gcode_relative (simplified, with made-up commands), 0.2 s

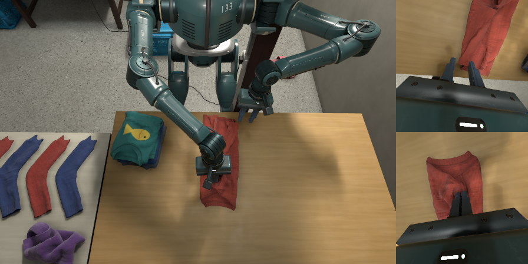R 609 29 45, 21 9 -97, 2 -100 -9, 3. L 400 148 111, 21 -14 -97, -6 -99 13, 31. Base. Camera 817 -41 859, -43 2 -90, 0 100 2

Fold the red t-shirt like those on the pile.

T1 G91 G1 X-0.1 Y-0.8 Z0.3 A0.7 B-0.1 C0.5 S0.1
